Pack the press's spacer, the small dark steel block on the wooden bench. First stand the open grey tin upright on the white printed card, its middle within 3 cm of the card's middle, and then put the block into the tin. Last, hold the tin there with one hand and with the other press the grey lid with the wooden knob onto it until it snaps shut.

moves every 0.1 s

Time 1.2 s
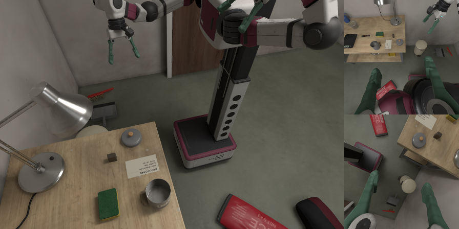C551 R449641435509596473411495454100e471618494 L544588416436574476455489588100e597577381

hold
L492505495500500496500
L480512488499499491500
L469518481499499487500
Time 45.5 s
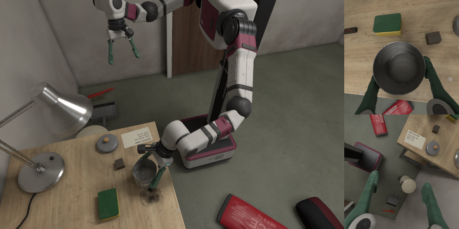C551 R449641434509596473411495454100e471618494 L474689331450582472451500587090e557643371

L488496539500511500500
L486499548500513500500
L485500552501514500500
L484501552501515500500
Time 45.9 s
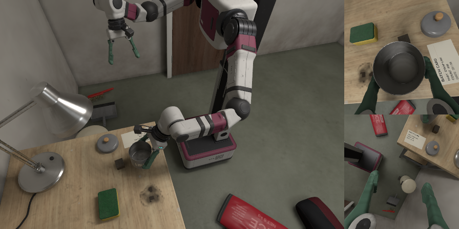C551 R449641435509596473411495454100e471618494 L468689351446582481468501595090e557647373

L484501552501515500500
L485500551500514500500
L486500548500513500500
L487501543501512500500
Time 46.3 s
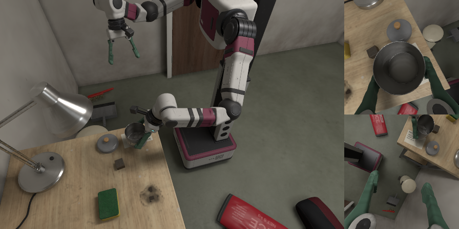C551 R449641435509596473411495454100e471618494 L461689373443582493489501599090e552655380

L491506532501509500500
L495512521500506500500
L498514511
L500514503
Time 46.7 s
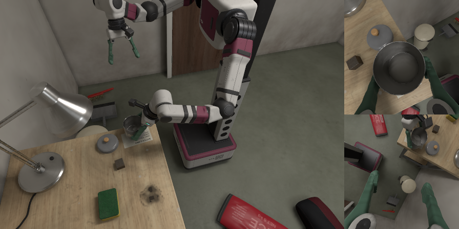C551 R449641435509596473411495454100e471618494 L458694383443582499498501600090e549660386

L501509500
hold
hold
hold
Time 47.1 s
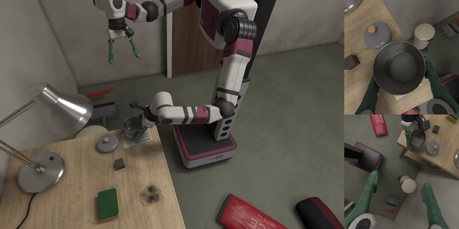C551 R449641435509596473411495454100e471618494 L458696384443582499498500600090e549661386

L500501499500500500510
hold
hold
hold
hold
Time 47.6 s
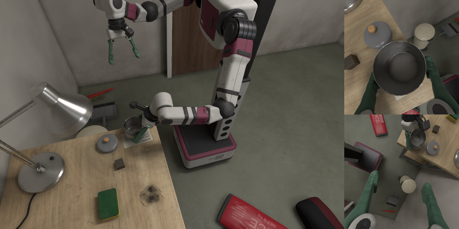C551 R449641435509596473411495454100e471618494 L458696383443582499498500600100e549661386

L500500501
L500500501
hold
hold
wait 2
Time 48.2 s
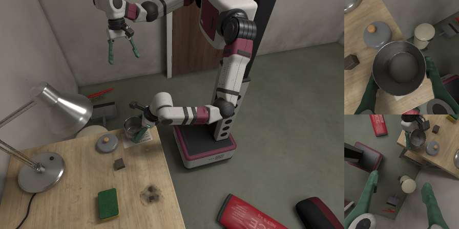C551 R449641435509596473411495454100e471618494 L458696383443582499498500600100e549661386

L509487500
L518474501
L521470501
L519471500
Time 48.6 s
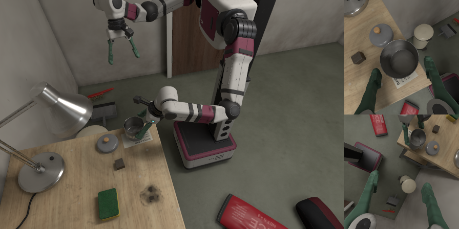C551 R449641435509596473411495454100e471618494 L464687384442582499498501600100e554657381

L507475496501499499500
L493480492501496498500
L478483485500493497500
L469486477500490497500
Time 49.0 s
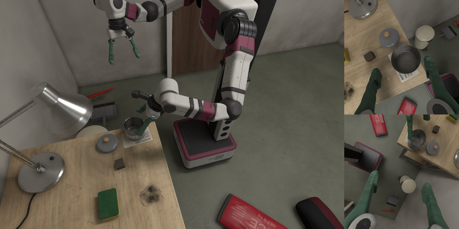C551 R449641435509596473411495454100e471618494 L462678379445583496492500600100e549651377

L469494469500488496500
L474504462500486496500
L484515459501486497500
L493523459500488497500
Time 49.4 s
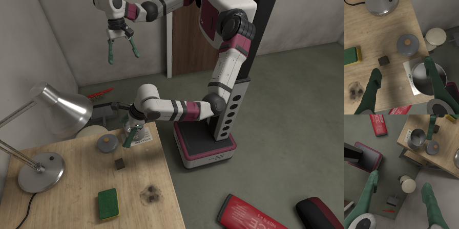C551 R449641435509596473411495454100e471618494 L451679364452587487473499596100e535646378

L499527463500490498500
L502526469500492498500
L504522476499494499500
L504517483499495500500
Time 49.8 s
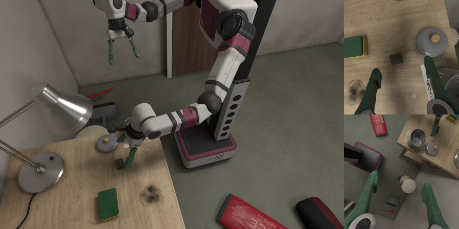C551 R449641435509596473411495454100e471618494 L451690350456588483462499592100e532645379

L503510491
hold
hold
L501500500
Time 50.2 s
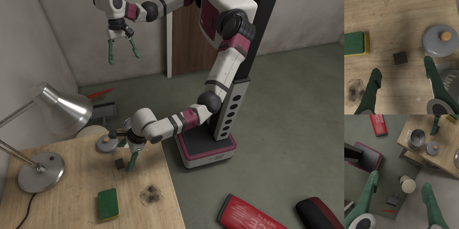C551 R449641435509596473411495454100e471618494 L452693348457588481459499591100e532645379

hold
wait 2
L500500499
hold
hold
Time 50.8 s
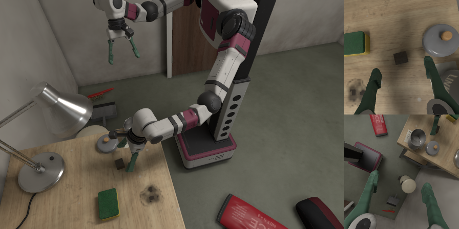C551 R449641435509596473411495454100e471618494 L452693347457588481459500591100e532645379

hold
L493507498500500499460
L487515495500501499460
L486516496500501500460
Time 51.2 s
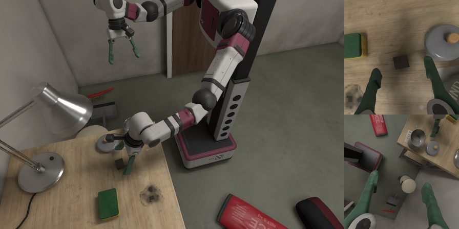C551 R449641435509596473411495454100e471618494 L449697346457589482460500592098e527644381

L489513496499501500500
L494507498499500500463
hold
hold
